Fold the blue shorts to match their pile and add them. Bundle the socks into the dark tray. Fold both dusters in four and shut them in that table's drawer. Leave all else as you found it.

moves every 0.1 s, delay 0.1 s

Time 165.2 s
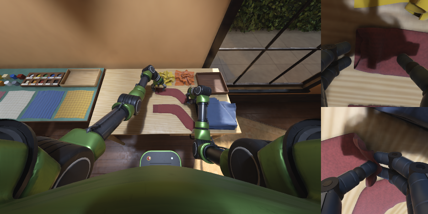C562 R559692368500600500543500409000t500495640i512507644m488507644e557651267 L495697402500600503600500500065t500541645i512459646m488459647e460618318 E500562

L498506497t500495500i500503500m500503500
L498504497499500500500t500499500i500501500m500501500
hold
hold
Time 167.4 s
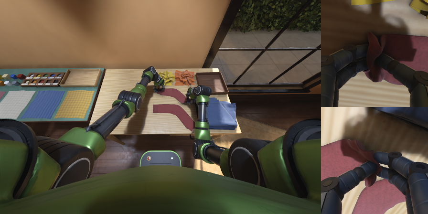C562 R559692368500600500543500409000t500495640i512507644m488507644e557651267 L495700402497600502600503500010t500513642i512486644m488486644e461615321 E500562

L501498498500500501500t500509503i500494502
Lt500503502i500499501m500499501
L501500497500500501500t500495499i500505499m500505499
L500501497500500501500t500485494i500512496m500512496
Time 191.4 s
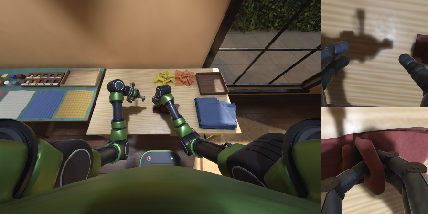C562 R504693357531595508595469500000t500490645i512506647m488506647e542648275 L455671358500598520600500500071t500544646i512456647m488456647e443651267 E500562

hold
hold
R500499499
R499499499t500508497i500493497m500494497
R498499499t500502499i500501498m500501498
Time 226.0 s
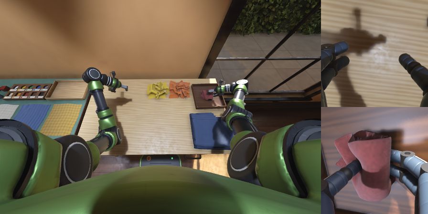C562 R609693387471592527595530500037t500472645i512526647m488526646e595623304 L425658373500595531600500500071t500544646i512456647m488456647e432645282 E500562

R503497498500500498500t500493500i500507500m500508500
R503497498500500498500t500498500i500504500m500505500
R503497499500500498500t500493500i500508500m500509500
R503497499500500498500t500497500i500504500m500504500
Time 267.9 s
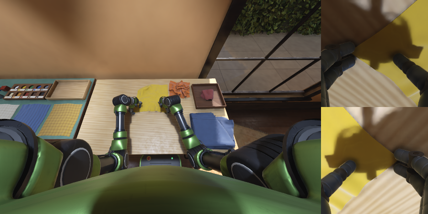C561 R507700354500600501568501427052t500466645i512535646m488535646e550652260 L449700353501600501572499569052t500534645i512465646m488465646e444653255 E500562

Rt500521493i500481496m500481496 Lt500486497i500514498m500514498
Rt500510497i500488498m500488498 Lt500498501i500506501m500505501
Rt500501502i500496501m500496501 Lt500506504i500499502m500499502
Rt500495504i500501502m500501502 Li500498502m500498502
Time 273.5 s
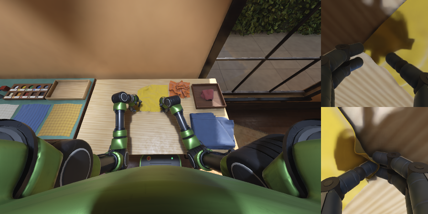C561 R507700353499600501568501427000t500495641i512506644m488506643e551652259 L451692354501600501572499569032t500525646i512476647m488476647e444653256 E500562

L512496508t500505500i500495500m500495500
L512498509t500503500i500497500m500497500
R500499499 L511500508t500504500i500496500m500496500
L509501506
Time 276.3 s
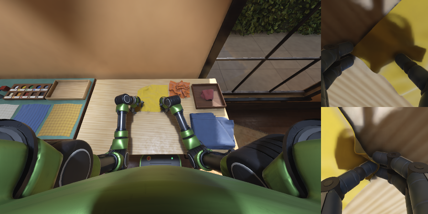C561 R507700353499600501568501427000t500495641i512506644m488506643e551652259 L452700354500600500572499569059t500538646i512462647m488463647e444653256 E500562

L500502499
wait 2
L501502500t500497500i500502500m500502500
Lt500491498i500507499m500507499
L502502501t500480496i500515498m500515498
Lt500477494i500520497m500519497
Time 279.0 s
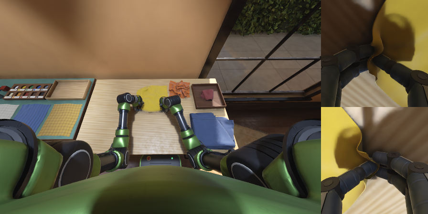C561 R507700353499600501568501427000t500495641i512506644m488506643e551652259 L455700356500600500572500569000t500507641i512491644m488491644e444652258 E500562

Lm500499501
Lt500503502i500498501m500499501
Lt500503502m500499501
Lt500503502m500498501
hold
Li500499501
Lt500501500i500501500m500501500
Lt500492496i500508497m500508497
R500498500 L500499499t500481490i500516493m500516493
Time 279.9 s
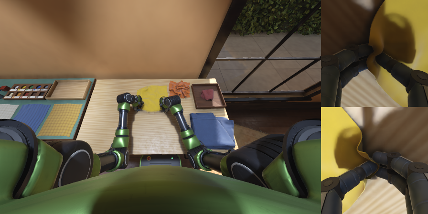C561 R507700353499600501568501427000t500495641i512506644m488506643e551652259 L455700356500600500572499569004t500510644i512489646m488489646e444652258 E500562

R500493501501499500500 L500494498t500474484i500522489m500522489
R500486502501497500500 L499486497501500500500
R499476502502496499500 L497475495502500500500m500520490
R498467503502495499500 L496466493503500500500i500519490
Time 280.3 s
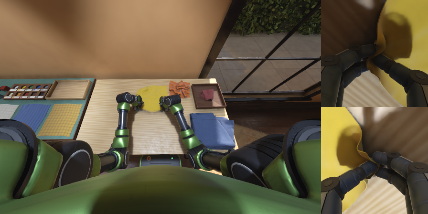C562 R507697353499600502570502428000t500495641i512506644m488506643e551652259 L455697356500600501572499569000t500505641i512493644m488494644e444652257 E500562

R496461501503495499500 L495460492503500500500
R495459499503497500500 L495459492504500500500
R494458496503498500500 L494458492504500500500
R494458494504499500500 L493458492504500501500
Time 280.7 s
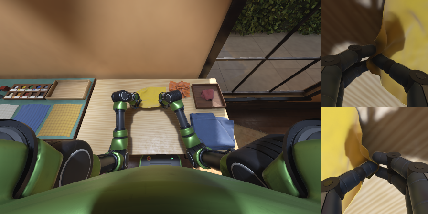C561 R506684354500600506573504432000t500495641i512506644m488506643e550652261 L453684354501600505572496569000t500505641i512494644m488494644e444653255 E500562

R493458491504500500500 L492458491504500501500
R492459490504500500500 L492459491504500500500
R491459489504500500500 L492459491504500500500
R491459489504500500500 L492459491504500500500
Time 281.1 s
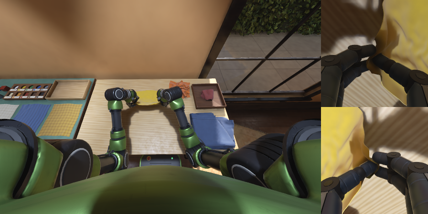C561 R503670352500599510573507432000t500495641i512506644m488506644e549652262 L450670351500599511572493569000t500505641i512494644m488494644e444653255 E500562

R492458489504500500500 L492459491503500500500
R492458489504500500500 L492459490503500500500
R492459489504500500500 L492459489504500500500
R492460488504500500500 L492459488504500500500
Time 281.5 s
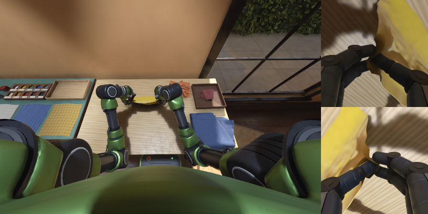C561 R500656348500599516573511433000t500495641i512506644m488506644e547651264 L447656348500599515572489569000t500505641i512494644m488494644e443652257 E500562

R492459487504500500500 L492459488504500500500
R493459487504500500500 L492459488504500500500
R493460487503500500500 L492460487504500500500
R493461486503500500500 L493460486504500500500
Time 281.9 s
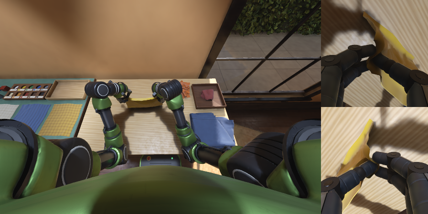C561 R497642345500598521573514434000t500495641i512506644m488506644e543650268 L444642344500598520572486568000t500505641i512494644m488494644e442652261 E500562

R493466487503500499500 L494466487503500500500
R495473489503500499500 L495473490502500501500
R497483493 L497483493
hold
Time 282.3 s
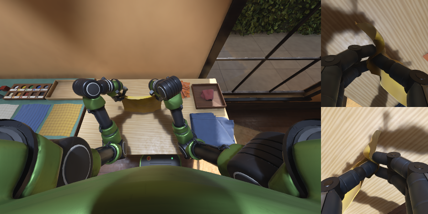C561 R495631341500597524573516434000t500495641i512506644m488506644e538648272 L442631341500597524572483568000t500505641i512494644m488494644e440651267 E500562

L501497498500500500500
hold
R501499499
hold
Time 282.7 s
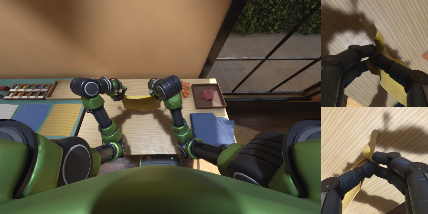C561 R495630340500597524573516434000t500495641i512506644m488506644e537648273 L442630340500597524572483567000t500505641i512494644m488494644e440650269 E500562

hold
hold
hold
hold
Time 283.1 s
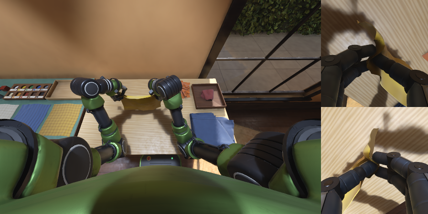C561 R495630340500597524573516434000t500495641i512506644m488506644e537648273 L442630340500597524572483567000t500505641i512494644m488494644e440650269 E500562

hold
hold
L501499499
hold
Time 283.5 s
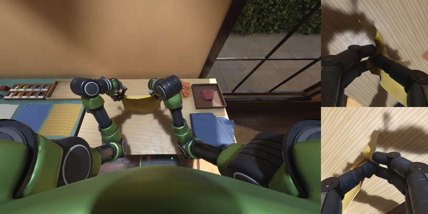C561 R495630340500597524573516434000t500495641i512506644m488506644e537648273 L442630340500597524572483568000t500505641i512494644m488494644e440650269 E500562

hold
hold
hold
hold
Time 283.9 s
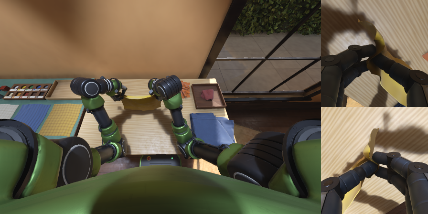C561 R495630340500597524573516434000t500495641i512506644m488506644e537648273 L442630340500597524572483568000t500505641i512494644m488494644e440650269 E500562

hold
hold
hold
hold
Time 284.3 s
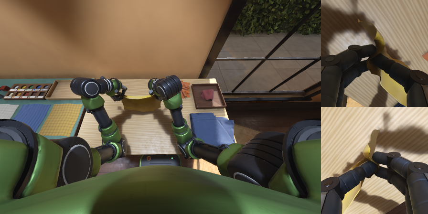C561 R495630340500597524573516434000t500495641i512506644m488506644e537648273 L442630340500597524572483568000t500505641i512494644m488494644e440650269 E500562

hold
R501504503 L501504502
R501509507499500501500 L501510507499500500500
R501517513498500501500 L501517513498500500500
R501521518498500500500 L501521518498500500500
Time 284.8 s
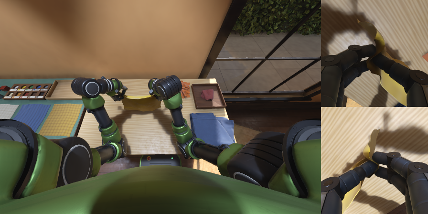C561 R495631342500597524573516434000t500495641i512506644m488506644e538648273 L442631341500597524572483568000t500505641i512494644m488494644e440650268 E500562

R500523522498500500500 L501523522498500500500
R501523524497500500500 L501523524497500500500
R501522526 L501522525
R501520527498500500500 L501520526498500500500
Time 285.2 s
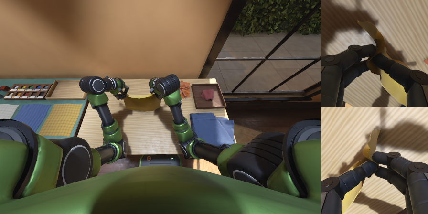C561 R495639349500598521573514433000t500495641i512506644m488506644e539648274 L442639349500598520572486568000t500505641i512494644m488494644e441650268 E500562

R501520527498500500500 L500520527498500500500
R501520526498500500500 L500520527498500500500
R501522525498500501500 L501521526
R500522525 L501522524499500500500
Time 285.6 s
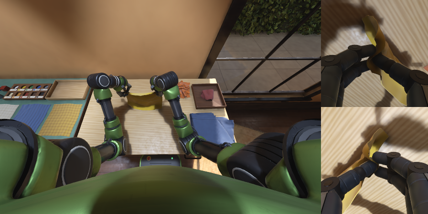C562 R495646358501598517573511433000t500495641i512506644m488506644e540647277 L442646358500599517572488569000t500505641i512494644m488494644e440650272 E500562

R501523524499500500500 L501523523499500500500
R501524523499500500500 L500524523498500500500
R501525523498500500500 L500525523
R500525523 L500525523498500500500
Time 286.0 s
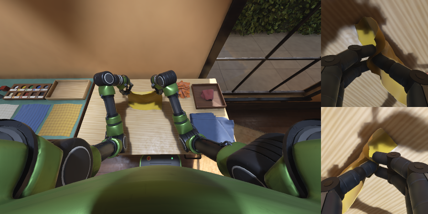C562 R495654367500599515573510433000t500495641i512506644m488506644e540646280 L442655367500599515572489569000t500505641i512494644m488494644e440649275 E500562

R500524523498500500500 L501525523
R501525522498500500500 L501524522498500501500
R501525522497500500500 L501524522498500501500
R501524522 L501524522497500500500
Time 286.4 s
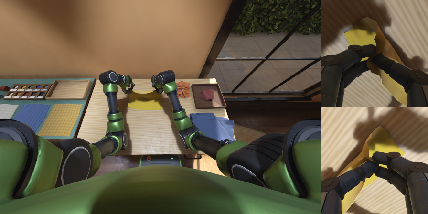C562 R495663375500599512573508432000t500495641i512506644m488506644e539644284 L442664375500599512572491569000t500505641i512494644m488494644e440647279 E500562

R501520518498500501500 L501521518
R501515514 L501516514499500500500
R501509508
R501504503500500500500 L500503503
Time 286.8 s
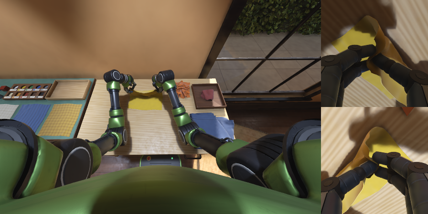C562 R495671382500600509573506432000t500495641i512506644m488506644e539642288 L442671381500600509572494569000t500505641i512494644m488494644e440645283 E500562

hold
hold
hold
R500502496 L500502497
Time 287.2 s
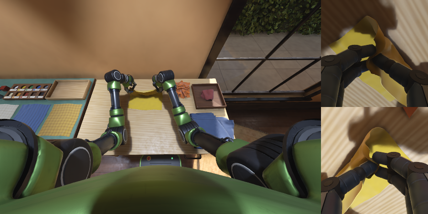C562 R495672383500600509573506432000t500495641i512506644m488506644e539642289 L442672383500600509572494569000t500505641i512494644m488494644e440645284 E500562

R499506492 L500506495499500500500
R499511486499500500500 L500511491
R499515482 L499514488499500500500
R499518480498500500500 L499517486499500500500
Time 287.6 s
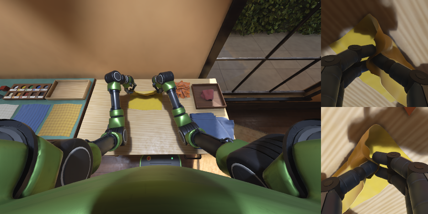C562 R495674381500600509573506432000t500495641i512506644m488506644e539643287 L442674381500600508572494569000t500505641i512494644m488494644e440646282 E500562

R499519480 L499518486499500500500
R499519480498500500500 L499518486498500500500
R499518480 L499519485
R499519480498500500500 L499518484498500500500
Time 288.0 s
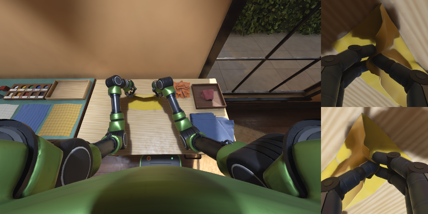C562 R494680374500600507573505432000t500495641i512506644m488506644e541645281 L441681377500600507572495569000t500505641i512494644m488494644e440648278 E500562

R499519480498500500500 L499519483498500500500
R499519481498500500500 L499519484498500500500
R499519481497500500500 L499519485497500500500
R499520482497500500500 L499520485
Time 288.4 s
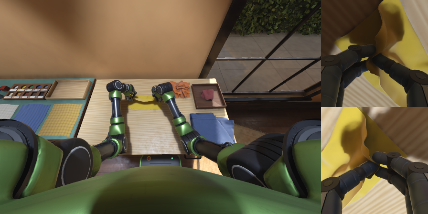C562 R494687368500600505573503432000t500495641i512506644m488506644e542647276 L441687372500600504572497569000t500505641i512494644m488494644e441649273 E500562

R500520483497500500500 L499520486497500500500
R500518486 L500518488
R500514489498500501500 L500514491498500501500
R500508493
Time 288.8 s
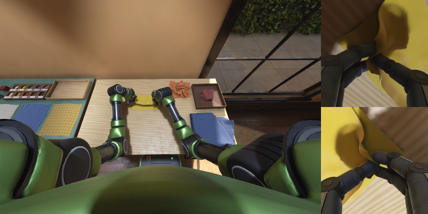C562 R493694362500600501573500432000t500495641i512506644m488506644e543649272 L440694367501600501572499569000t500505641i512494644m488494644e441650270 E500562

L501503497
L501500499500500500500
L501500499
hold
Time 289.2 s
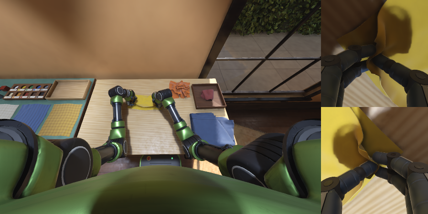C562 R493696361500600500573500432000t500495641i512506644m488506644e544649271 L440697366500600500572500569000t500505641i512494644m488494644e441650269 E500562

hold
R501501499 L500500498
R501502498 L499502498
R501505497 L499504497
R501506496 L499506496
R501506496 L499506496
